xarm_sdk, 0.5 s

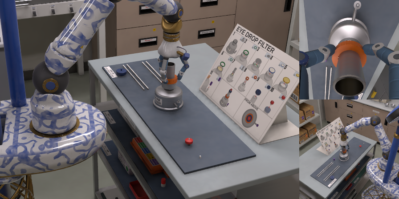R 480 198 126, 0 0 -100, -99 11 0, 54, tips 0 -34 146, 30 17 146, -31 18 146. Base. Camera 103 -1398 949, 16 86 -49, 98 -17 2
arm.set_servo_cartesian([480.4, 198.1, 126.4, -179.8, 0.2, -96.6])
arm.set_gripper_position(320)
arm.move_thumb(0.0, -34.1, 146.2)
arm.move_index(29.9, 16.9, 145.9)
arm.move_middle(-31.1, 17.9, 146.1)
base.move(0.0, 0.0, 0.0)

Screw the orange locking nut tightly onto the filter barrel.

arm.set_servo_cartesian([481.2, 197.5, 123.8, -180.2, 0.2, -160.3])
arm.set_gripper_position(230)
arm.move_thumb(0.0, -19.9, 142.2)
arm.move_index(14.6, 8.3, 140.9)
arm.move_middle(-14.3, 6.6, 140.1)
base.move(-0.1, 0.2, 0.0)
